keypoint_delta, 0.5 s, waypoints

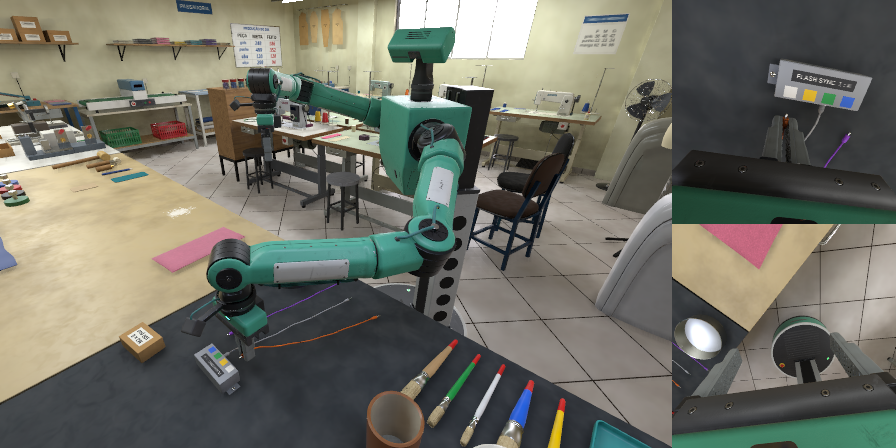R -215 280 1025, 0 100 0, -14 0 99, 110. L -178 524 447, 0 100 -1, -74 1 67, 6. Camera 1425, 0 47 88, 100 0 0

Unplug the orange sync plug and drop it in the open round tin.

R501500501499499499499499499 L603361546504500497496500504
